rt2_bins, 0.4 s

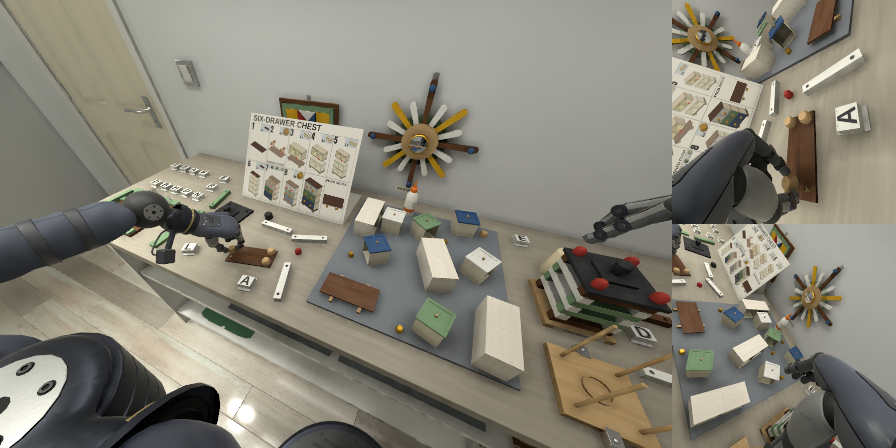R 420 -250 281, 0 0 -100, 82 58 0, 96, tips 15 -12 123, 21 106 124, 4 106 125, -13 107 122, -28 104 102. L 406 458 37, 18 19 -96, -72 70 0, 9, tips 15 -29 125, 16 -62 126, 7 -44 67, -10 -42 59, -21 -41 54. Base. Head 22 42. Camera 128 32 497, 69 29 -66, 38 -92 0

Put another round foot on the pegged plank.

0 128 128 128 128 128 128 0 128 128 128 128 128 128 128 128 128 128 128 128 128 128 128 144 136 132 127 126 128 255 128 128 128 128 128 128 128 128 128 128 128 128 128 128 128 128 128 128 128 128
